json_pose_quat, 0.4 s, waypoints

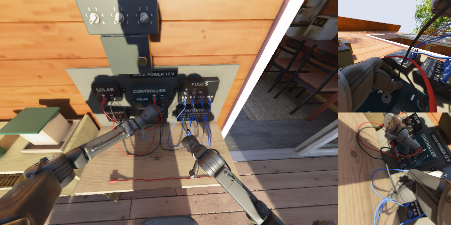R 442 -113 101, 45 -15 -88, 74 61 28, 0, tips 10 34 104, 14 40 105, 6 38 53, -8 35 48, -18 35 44. L 610 7 188, 69 -65 -31, 9 50 -86, 1, tips 15 -29 105, 13 -48 106, 6 -38 52, -9 -36 47, -18 -35 42. Base. Camera 133 -4 654, 70 -4 -71, -6 -100 0
{"right": {"position": [0.442, -0.113, 0.101], "rotation": [0.243, 0.439, 0.864, 0.037], "gripper": 0.000, "thumb": [0.010, 0.034, 0.104], "index": [0.014, 0.040, 0.105], "middle": [0.006, 0.038, 0.053], "ring": [-0.008, 0.035, 0.048], "little": [-0.018, 0.035, 0.044]}, "left": {"position": [0.610, 0.007, 0.188], "rotation": [0.344, -0.152, 0.794, -0.478], "gripper": 0.001, "thumb": [0.015, -0.029, 0.105], "index": [0.013, -0.048, 0.106], "middle": [0.006, -0.038, 0.052], "ring": [-0.009, -0.036, 0.047], "little": [-0.018, -0.035, 0.042]}, "base": [0.000, 0.000, 0.000]}

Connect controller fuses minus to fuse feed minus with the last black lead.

{"right": {"position": [0.454, -0.142, 0.165], "rotation": [0.202, 0.340, 0.914, 0.094], "thumb": [0.014, 0.049, 0.098], "index": [0.018, 0.026, 0.098], "ring": [-0.009, 0.037, 0.047], "little": [-0.018, 0.035, 0.043]}, "left": {"position": [0.611, 0.006, 0.188], "rotation": [0.344, -0.153, 0.794, -0.477], "gripper": 0.000, "thumb": [0.016, -0.053, 0.095], "index": [0.018, -0.022, 0.094], "little": [-0.018, -0.035, 0.043]}}
